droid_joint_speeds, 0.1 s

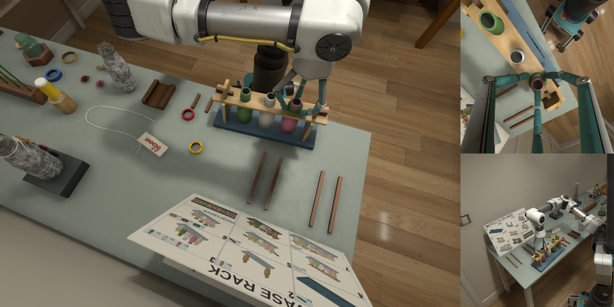R joints 119 34 -91 103 -71 96 156, 482 -50 134, -6 0 -100, -7 100 0, 40, tips 0 -26 200, 23 14 199, -23 14 200. Torso joints 197. Base. Camera 846 -239 656, -41 1 -91, 7 100 -2

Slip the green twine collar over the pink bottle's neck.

[0.00, 0.00, 0.00, 0.00, 0.00, 0.00, 0.00, 0.74, 0.000, 0.000, 0.000, 0.019, 0.008, 0.000, -0.013, 0.000, 0.008, 0.000, 0.000, 0.000, 0.00]
